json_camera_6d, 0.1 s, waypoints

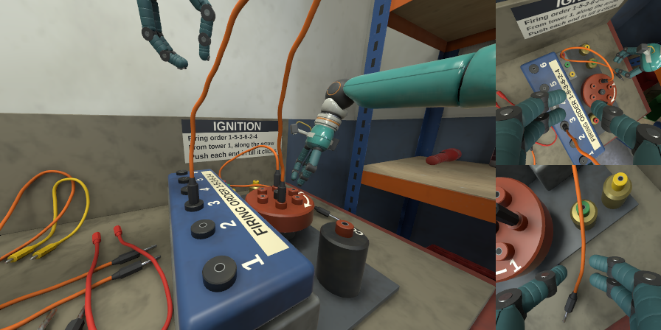R 143 37 454, -38 91 18, 13 -14 98, 24, tips 0 -21 145, 12 20 146, -12 20 146. L -99 -193 288, 26 81 53, 97 -23 -13, 27, tips 0 23 145, 12 -21 147, -12 -21 147. Base. Head -4 13. Camera 1072, 0 -97 -23
{"right": {"position": [0.143, 0.037, 0.454], "rotation": [-0.916, -0.397, 0.061, 0.125, -0.139, 0.982], "gripper": 0.024, "thumb": [0.000, -0.021, 0.145], "index": [0.012, 0.020, 0.146], "middle": [-0.012, 0.020, 0.146]}, "left": {"position": [-0.099, -0.193, 0.288], "rotation": [-0.012, -0.549, 0.836, 0.965, -0.225, -0.134], "gripper": 0.027, "thumb": [0.000, 0.023, 0.145], "index": [0.012, -0.021, 0.147], "middle": [-0.012, -0.021, 0.147]}, "base": [0.000, 0.000, 0.000], "head": [-0.075, 0.234]}

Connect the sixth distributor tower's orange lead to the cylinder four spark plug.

{"right": {"position": [0.171, 0.015, 0.426], "rotation": [-0.901, -0.249, 0.355, 0.396, -0.137, 0.908], "gripper": 0.024, "thumb": [0.000, -0.021, 0.145], "index": [0.012, 0.021, 0.146], "middle": [-0.012, 0.020, 0.146]}, "left": {"position": [-0.099, -0.193, 0.288], "rotation": [-0.012, -0.550, 0.835, 0.965, -0.225, -0.135], "gripper": 0.027, "thumb": [0.000, 0.023, 0.145], "index": [0.012, -0.021, 0.147], "middle": [-0.012, -0.021, 0.146]}, "base": [0.000, 0.000, 0.000], "head": [-0.075, 0.234]}
